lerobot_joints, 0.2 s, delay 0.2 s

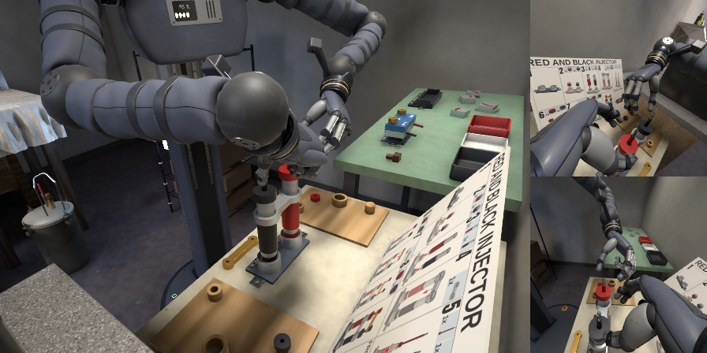R joints 54 11 -48 58 93 -98 -49, 489 -17 237, -51 1 -86, -11 99 8, 53, tips 15 12 124, 24 81 126, 7 81 126, -10 40 66, -22 40 59. L joints 29 61 -66 124 21 -21 97, 425 80 239, -3 -80 -60, -100 5 -2, 53, tips 15 -13 125, 24 -81 126, 6 -81 125, -10 -40 66, -22 -39 60. Torso joints 838. Base. Camera 883 -253 475, -78 41 -47, 49 87 -6
{"right_j1.pos": 53.8, "right_j2.pos": 10.6, "right_j3.pos": -47.9, "right_j4.pos": 58.3, "right_j5.pos": 93.0, "right_j6.pos": -98.1, "right_j7.pos": -49.3, "right_grip.pos": 56, "right_thumb_x.pos": 15.3, "right_thumb_y.pos": 12.2, "right_thumb_z.pos": 124.5, "right_index_x.pos": 23.9, "right_index_y.pos": 80.6, "right_index_z.pos": 125.7, "right_middle_x.pos": 6.6, "right_middle_y.pos": 80.6, "right_middle_z.pos": 125.7, "right_ring_x.pos": -9.6, "right_ring_y.pos": 40.4, "right_ring_z.pos": 65.7, "right_little_x.pos": -21.7, "right_little_y.pos": 39.6, "right_little_z.pos": 59.2, "left_j1.pos": 28.9, "left_j2.pos": 61.1, "left_j3.pos": -65.5, "left_j4.pos": 124.1, "left_j5.pos": 21.3, "left_j6.pos": -20.8, "left_j7.pos": 97.3, "left_grip.pos": 56, "left_thumb_x.pos": 15.3, "left_thumb_y.pos": -12.6, "left_thumb_z.pos": 124.6, "left_index_x.pos": 23.8, "left_index_y.pos": -81.0, "left_index_z.pos": 125.8, "left_middle_x.pos": 6.2, "left_middle_y.pos": -81.0, "left_middle_z.pos": 125.5, "left_ring_x.pos": -9.6, "left_ring_y.pos": -40.5, "left_ring_z.pos": 66.0, "left_little_x.pos": -21.7, "left_little_y.pos": -39.2, "left_little_z.pos": 59.7, "t1.pos": 838.4, "forward.pos": 0.0, "left.pos": 0.0, "turn_left.pos": 0.0}

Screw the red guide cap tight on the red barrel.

{"right_j1.pos": 66.5, "right_j2.pos": 2.5, "right_j3.pos": -67.4, "right_j4.pos": 45.6, "right_j5.pos": 103.3, "right_j6.pos": -105.5, "right_j7.pos": -74.5, "right_grip.pos": 56, "right_thumb_x.pos": 15.4, "right_thumb_y.pos": 11.6, "right_thumb_z.pos": 124.4, "right_index_x.pos": 23.9, "right_index_y.pos": 81.2, "right_index_z.pos": 125.7, "right_middle_x.pos": 6.6, "right_middle_y.pos": 81.1, "right_middle_z.pos": 125.6, "right_ring_x.pos": -9.6, "right_ring_y.pos": 40.3, "right_ring_z.pos": 65.4, "right_little_x.pos": -21.5, "right_little_y.pos": 39.6, "right_little_z.pos": 59.2, "left_j1.pos": 13.4, "left_j2.pos": 55.3, "left_j3.pos": -56.8, "left_j4.pos": 118.9, "left_j5.pos": 2.2, "left_j6.pos": -19.8, "left_j7.pos": 110.0, "left_grip.pos": 56, "left_thumb_x.pos": 15.2, "left_thumb_y.pos": -12.7, "left_thumb_z.pos": 124.6, "left_index_x.pos": 23.9, "left_index_y.pos": -81.1, "left_index_z.pos": 125.8, "left_middle_x.pos": 6.2, "left_middle_y.pos": -81.3, "left_middle_z.pos": 125.5, "left_ring_x.pos": -9.6, "left_ring_y.pos": -40.6, "left_ring_z.pos": 66.0, "left_little_x.pos": -21.6, "left_little_y.pos": -39.3, "left_little_z.pos": 59.2, "t1.pos": 838.5, "forward.pos": 0.0, "left.pos": 0.0, "turn_left.pos": 0.0}
